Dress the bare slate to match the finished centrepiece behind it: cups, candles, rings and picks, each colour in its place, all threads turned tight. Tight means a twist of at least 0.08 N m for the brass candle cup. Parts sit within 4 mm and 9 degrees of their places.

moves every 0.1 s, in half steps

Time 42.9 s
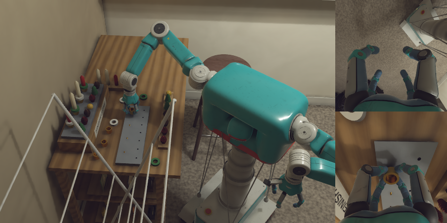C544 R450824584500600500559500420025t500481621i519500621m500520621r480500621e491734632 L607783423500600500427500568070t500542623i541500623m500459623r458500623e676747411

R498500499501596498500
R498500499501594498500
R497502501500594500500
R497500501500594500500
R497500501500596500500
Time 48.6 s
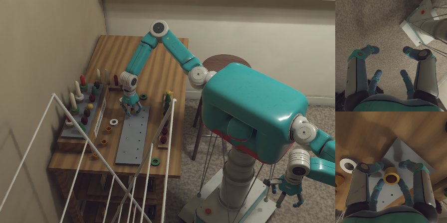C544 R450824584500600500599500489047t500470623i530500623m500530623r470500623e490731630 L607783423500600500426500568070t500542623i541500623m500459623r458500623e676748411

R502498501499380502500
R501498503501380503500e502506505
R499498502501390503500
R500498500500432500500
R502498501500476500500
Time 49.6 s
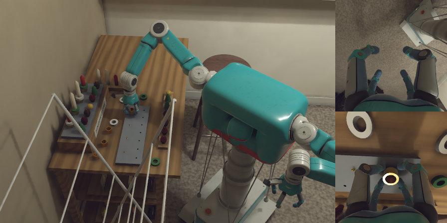C544 R450824584500600500573500569039t500474623i527500623m500527623r473500623e490732630 L607783423500600500427500568070t500542623i541500623m500459623r458500623e676747411

R502498501500510500500t500503500i498500500m500498500r502500500
R500498500500522500500t500503500i496500500m500496500r504500500
R500498500500556500500i497500501m500498501r502500501
R500498500498590499500m500496500r504500500
R502498501498606499500t500503499i497500499m500496499r504500499
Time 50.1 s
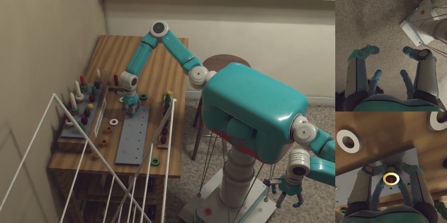C544 R450824584500600499597500524029t500479623i521500623m500522623r478500623e490731630 L607783423500600500427500568070t500542623i541500623m500459623r458500623e676747411

R501498503500608500500t500507496i490500495m500489495r510500495
R500498500501610498500t500510495i486500493m500486493r514500494
R500496500501610498500t500510495m500486493r514500494
R500496500500610500500t500511495i485500493m500484492r516500493e501504503
R500496500500610500500t500512494i484500492m500482491r517500492
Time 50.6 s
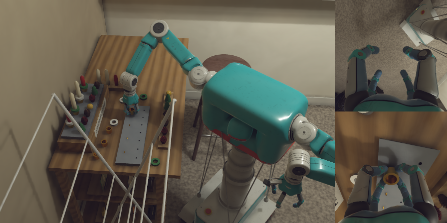C544 R450825584500600500571500429026t500481622i520500622m500520622r480500622e490731630 L607783423500600500427500568070t500542623i541500623m500459623r458500623e676747411

R500496500498610499500
R500496500498610499500
R500496500500610500500
R500496500501610498500
R500496500499610497500
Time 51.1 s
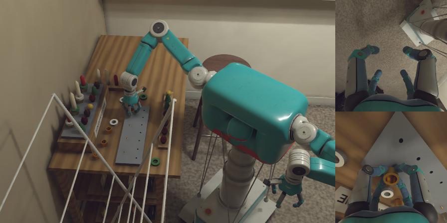C544 R450825584500600500476500403026t500481622i520500622m500520622r480500622e490730629 L607783423500600500426500568070t500542623i541500623m500459623r458500623e676747411

R499496502498610499500
R499496502500610500500e501504503
R499496502500610500500
R497496501500610500500
R499496502500610500500
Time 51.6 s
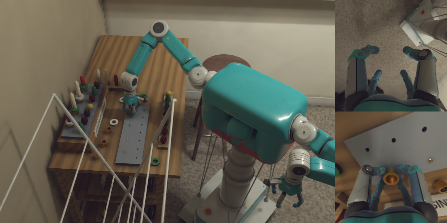C544 R450825584500600500404500471026t500481622i520500622m500520622r480500622e490730629 L607783423500600500426500568070t500542623i541500623m500459623r459500623e676747411

R499496502500610500500
R499494502498610499500
R499494502498610499500
R499496502500610500500
R499496502500610500500e501504503
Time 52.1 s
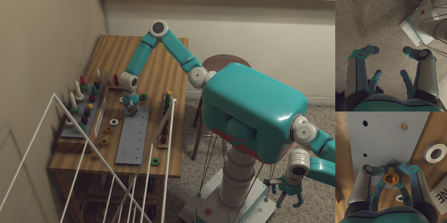C544 R450825584500600500426500567026t500481622i519500622m500520622r480500622e490730629 L607783423500600500426500568070t500542623i541500623m500459623r458500623e676747411

R499494502500610500500
R499494502498610499500
R499496502500610500500
R499494502500610500500
R499494502500602500500
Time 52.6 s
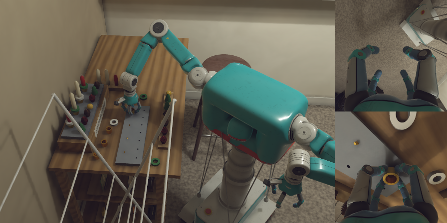C544 R450825584500600500519500598026t500481622i519500622m500520622r480500622e490730629 L607783423500600500426500568070t500542623i541500623m500459623r458500623e676748411

R499494502500566500500
hold
hold
hold
Rt500506497i492500496m500491496r509500496
R501494503500496500500t500501500i499500500m500499500r501500500
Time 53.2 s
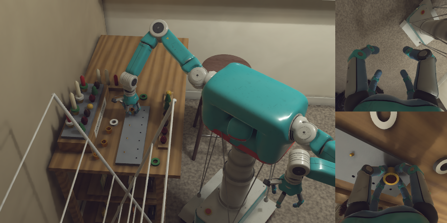C544 R450825584500600500537500593026t500480622i519500622m500520622r480500622e489730629 L607783423500600500426500568070t500542623i541500623m500459623r458500623e676747411

R501494503500492500500t500498500i501500500m500501500r499500500
R502494501500480500500t500498500i503500500m500503500r498500500
R502496501500442500500t500497500i504500500m500504500r497500500
R502498501500402500500t500494500i506500500m500506500r494500500
R502498501499384502500i506500500e502506505
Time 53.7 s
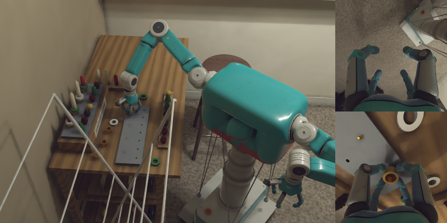C544 R450824584500600500485500599037t500475623i525500622m500525623r475500623e490729629 L607783423500600500426500568070t500542623i541500623m500459623r458500623e676747411

R503498499499382502500t500496500m500504500
R502498501500382500500t500498500i503500500
R502498501502380501500
R500498500499380502500i501500501
R500498500500382500500
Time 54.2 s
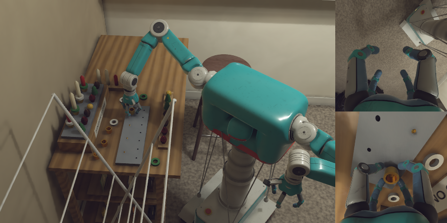C544 R450824584500600500405500530043t500472623i529500623m500528623r472500623e490730629 L607783423500600500426500568070t500542623i541500623m500459623r458500623e676747411

R500498500502382501500
R500498500499382502500
R502498501499380502500e504506506
R501496503500380500500
R500496500502380501500
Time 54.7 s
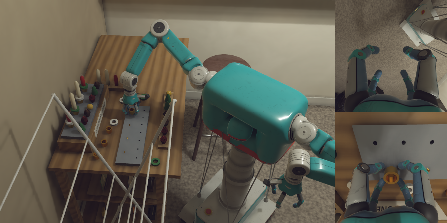C544 R450824584500600500431500427043t500472623i529500623m500528623r472500623e490731630 L607783423500600500427500568070t500542623i541500623m500459623r458500623e676747411

R500498500502382501500
R502498501499382502500
R500498500499382502500
R500498500502382501500
R500498500502380501500
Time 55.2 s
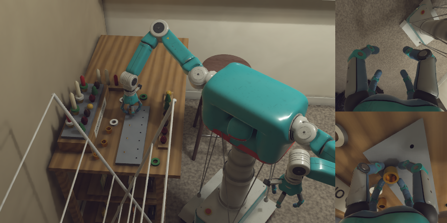C544 R450824584500600500534500406043t500472623i529500623m500528623r472500623e490730630 L607783423500600500427500568070t500542623i541500623m500459623r458500623e676747411

R502498501500380500500
R501498503499380502500e504506506
R501498503499382502500
R500496500499382502500
R500498500502380501500
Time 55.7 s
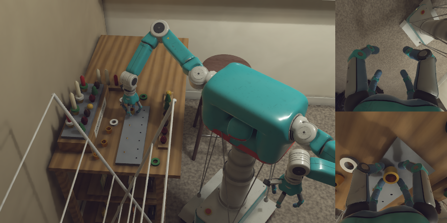C544 R450824584500600500599500490043t500472623i529500623m500528623r472500623e490731630 L607783423500600500426500568070t500542623i541500623m500459623r458500623e676747411

R500498500502380501500
R502498501499382502500
R502498501499390502500
R500496500500430500500
hold
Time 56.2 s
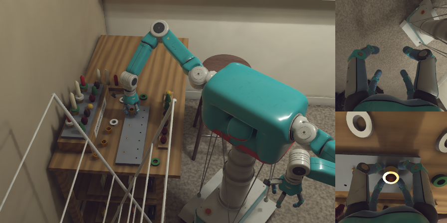C544 R450824584500600500572500569043t500472623i529500623m500528623r472500623e490731630 L607783423500600500426500568070t500542623i541500623m500459623r458500623e676747411

R500498500500496500500
hold
Rt500504500i495500500m500497500r504500500
R500498500500502500500m500491500
R500498500500504500500t500504500i495500500m500496500r505500500
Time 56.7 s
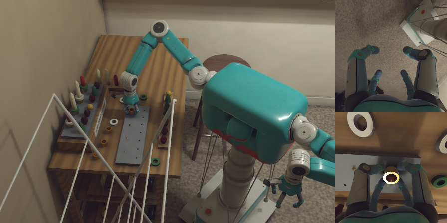C544 R450824584500600500572500569036t500475623i525500623m500524623r475500623e490731630 L607783423500600500426500568070t500542623i541500623m500459623r458500623e676747411

R500498500500510500500t500504500i494500500m500496500r505500500
R502498501500522500500t500504500i495500500m500496500r505500500
R502496501500556500500t500504500r504500500
R501496503500590500500t500503499i493500497m500494498r506500498e503504503
R499498502500606500500t500508496i486500493m500488494r512500494
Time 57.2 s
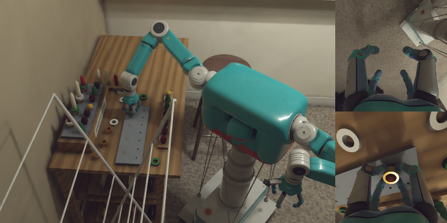C544 R450824584500600500597500525028t500479623i521500623m500521623r479500623e490731630 L607783423500600500427500568070t500542623i541500623m500459623r458500623e676748411

R500498500500610500500t500509495i485500492m500486493r514500493
R500496500500610500500t500509496i485500493r514500493
R500496500500610500500t500511495i483500492m500484492r517500492
R500496500498610499500t500513493i479500489m500480489r521500489
R502496501498610499500m500479489
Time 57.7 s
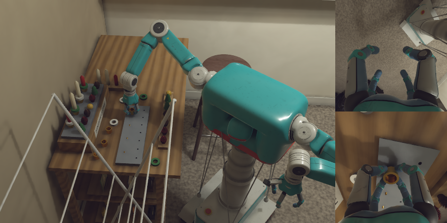C544 R450824584500600500571500430026t500480622i520500622m500519622r481500622e490731630 L607783423500600500426500568070t500542623i541500623m500459623r458500623e676748411

R502496501501610498500m500480489
R500496500501610498500e499504502
R500496500500612500500t500513494i478500489m500479489
R502494501500610500500t500514493i478500488r521500488
R502494501500610500500
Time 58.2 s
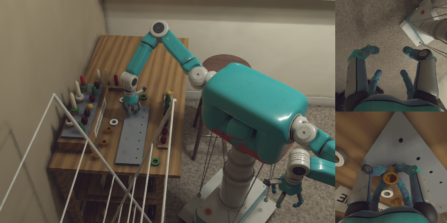C544 R450824584500600500476500403025t500480622i519500622m500519622r481500622e490731630 L607783423500600500426500568070t500542623i541500623m500459623r458500623e676748411

R502496501499610497500
R502496501498610499500
R502494501500610500500
R502494501501610498500e499504502
R502496501499610497500
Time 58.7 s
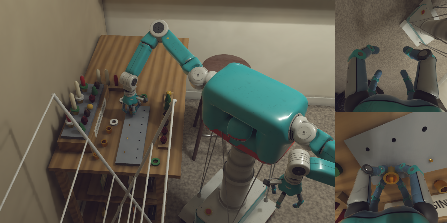C544 R450824584501600500404501471025t500480622i519500622m500519622r481500622e490730629 L607783423500600500426500568070t500542623i541500623m500459623r458500623e676747411

R502494501500610500500
R502494501500612500500
R502496501500610500500
R502494501500610500500
R502494501498610499500
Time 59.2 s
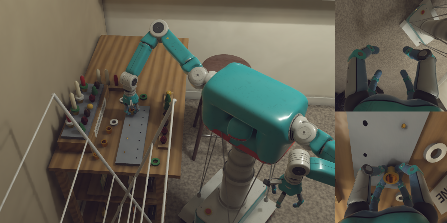C544 R450825584500600500426500567025t500480622i519500622m500519622r481500622e490730629 L607783423500600500427500568070t500542623i541500623m500459623r458500623e676747411

R500494500498610499500
R502494501500612500500e501504503
R502494501500610500500
R500494500500610500500
R500494500500604500500
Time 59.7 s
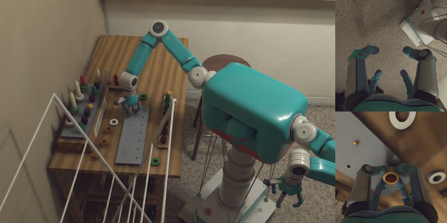C544 R450825584500600500519500598025t500480622i519500622m500519622r481500622e490730629 L607783423500600500426500568070t500542623i541500623m500459623r458500623e676747411

R500494500500564500500
R500494500498524499500t500511495i482500491m500483491r518500491
Rt500508496i485500493m500486493r514500493
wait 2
Rt500509496r515500493
R502494501500498500500t500505498i492500497m500492497r508500497
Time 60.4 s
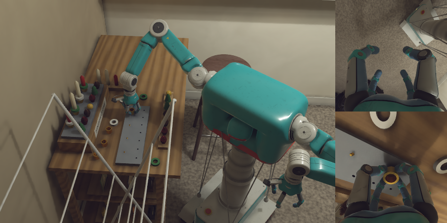C544 R450825584500600500538500592026t500480622i520500623m500519622r480500622e490730629 L607783423500600500426500568070t500542623i541500623m500459623r458500623e676747411

Rt500500501i499500500m500499500r501500500
R500494500500496500500t500499500i501500500m500502500r499500500
R500496500500490500500t500497500i502500500m500503500r497500500
R502498501500464500500t500496499i503500499m500503499r497500499
R502498501500424500500t500494500i507500500m500506500r494500500
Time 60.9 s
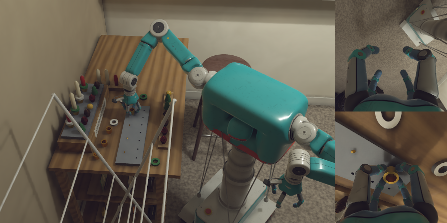C544 R450824584500600500526500597032t500477622i522500623m500523622r477500623e490729629 L607783423500600500426500568070t500542623i541500623m500459623r458500623e676747411

R502498501499398502500i507500500m500506500r494500500
R502498501499390502500t500496501m500505501
R502498501502388501500
R500498500502386501500r498500500e500508504
R500498500500386500500i501500500m500501500
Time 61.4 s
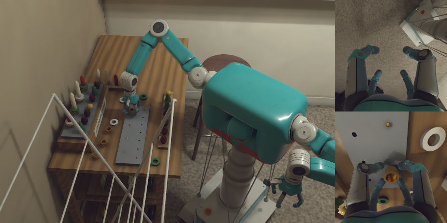C544 R450824584500600500432500573044t500471623i529500623m500528623r471500623e490730629 L607783423500600500427500568070t500542623i541500623m500459623r458500623e676747411

R499498502500388500500
R501498503499388502500
R502498501499388502500
R502496501500388500500
R500496500500388500500
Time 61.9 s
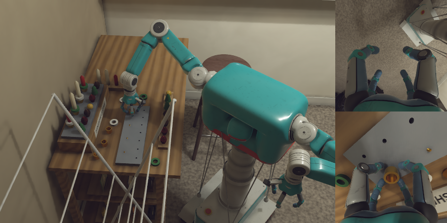C544 R451824584500600500403500477044t500471623i529500623m500529623r471500623e490730629 L607783423500600500426500568070t500542623i541500623m500459623r458500623e676748411

R500498500500386500500
R500498500500386500500
R500498500499388502500e500506504
R502498501499388502500
R502498501501386503500
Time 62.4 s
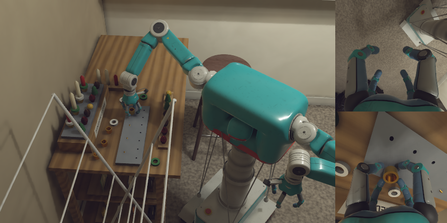C544 R450824584500600500472500404044t500471623i529500623m500529623r471500623e490731630 L607783423500600500426500568070t500542623i541500623m500459623r458500623e676747411

R501498503502386501500
R500498500500388500500
R500498500500388500500
R500498500499414502500
R500498500499458502500
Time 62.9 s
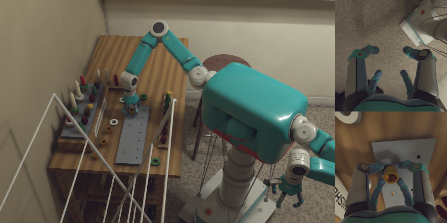C544 R450824584500600500565500424044t500471623i529500623m500529623r471500623e490731630 L607783423500600500426500568070t500542623i541500623m500459623r459500623e676747411

hold
hold
Rt500504500i496500500m500496500r503500500
R502496501500502500500t500511500i489500500m500489500r511500500
R502496501500510500500
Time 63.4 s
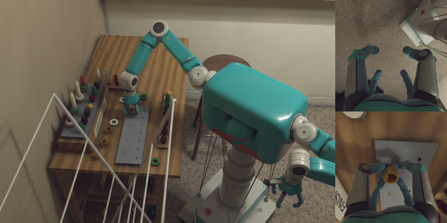C544 R450824584500600500568500427037t500475623i526500623m500526623r473500623e490730630 L607783423500600500427500568070t500542623i541500623m500459623r458500623e676747411

R500498500500522500500t500506498i491500497m500491497r508500498
R500498500500550500500t500513493i481500490m500481490r518500491
R500498500501580498500t500514493i481500490m500481490r518500491e499506502
R500496500501594498500t500516491i478500488m500478488r521500488
R500496500500598500500t500519489i474500484m500474484r525500485
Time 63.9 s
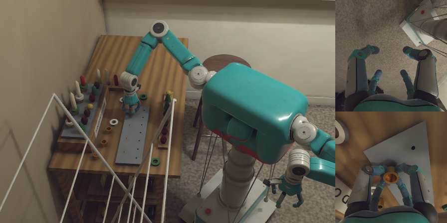C544 R450824584501600501520500402025t500480622i519500622m500519622r480500622e490731630 L607783423500600500427500568070t500542623i541500623m500459623r459500623e676748411

R502496501500598500500m500473484r526500485
R502496501498596499500t500520489i473500483m500473483r526500484
R500496500498598499500
R502494501500598500500
R502494501500598500500
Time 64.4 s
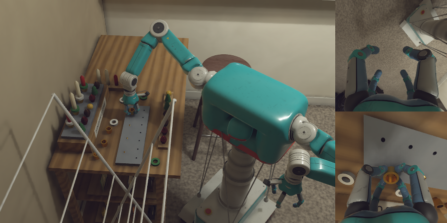C544 R450824584500600500435500424025t500481622i519500622m500519622r481500621e490730629 L607783423500600500426500568070t500542623i541500623m500459623r458500623e676747411

R500496500500594500500
R502494501498580499500
R502494501498566499500e503502503
R502496501501560498500
R502498501500486500500
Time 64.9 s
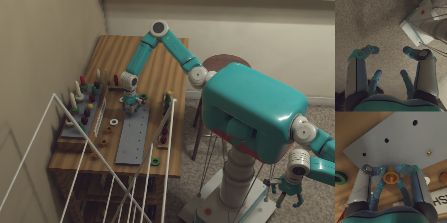C544 R450824584500600500401500485025t500481622i518500621m500519622r479500622e490730629 L607783423500600500426500568070t500542623i541500623m500459623r458500623e676747411

R501498503i474500484r529500483
hold
hold
hold
R501498503500508500500
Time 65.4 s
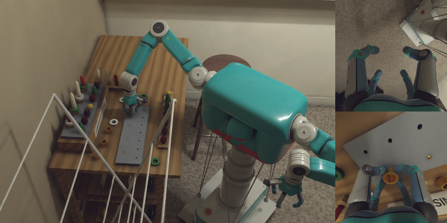C544 R450824584500600500405500470025t500481622i518500621m500519622r480500622e490730629 L607783423500600500426500568070t500542623i541500623m500459623r458500623e676747411

R501498503500518500500
R501498503500522500500
R501498503500524500500i475499485m499473483r528499483
R501498503500524500500
R502498501500498500500
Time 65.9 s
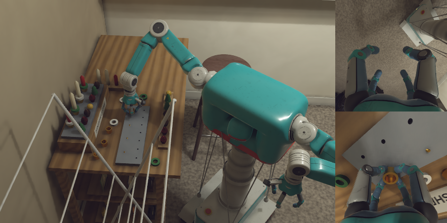C544 R450824583500600500401500487025t500481622i518500621m500519622r479500622e490730629 L607783423500600500426500568070t500542623i541500623m500459623r458500623e676747411

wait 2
Ri476499486m499473484
Ri476499486m499473484
Rt500517491i479499489m499477487r525499486
Rt500507497i491500496m499490496r512500496
Rt500499500i501500500m500501500r500500501
Rt500498500i502500500m500502500r499500500
Rt500497500i503500500m500503500r497500500
R499498502t500496500i503500500m500503500r497500499
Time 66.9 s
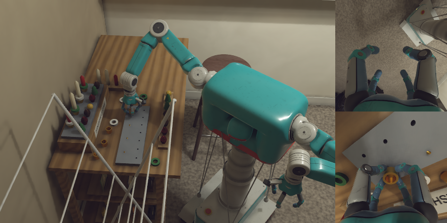C544 R451824583500600500402500482030t500478622i520500622m500522622r476500623e490730629 L607783423500600500426500568070t500542623i541500623m500459623r458500623e676747411

Rt500492500i510500500m500509500r491500499
Rt500492500i509500501r493500500
Rt500494501i508500501m500507501
Rr498500501
hold
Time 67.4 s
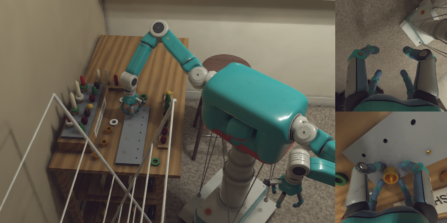C544 R450824584500600500402500482048t500469623i530500623m500531623r469500623e490730629 L607783423500600500426500568070t500542623i541500623m500459623r458500623e676747411

R501480498
R497460497500498500500i501500500
R479452478500488500500
R457456455500476500500
R436470432500466500500
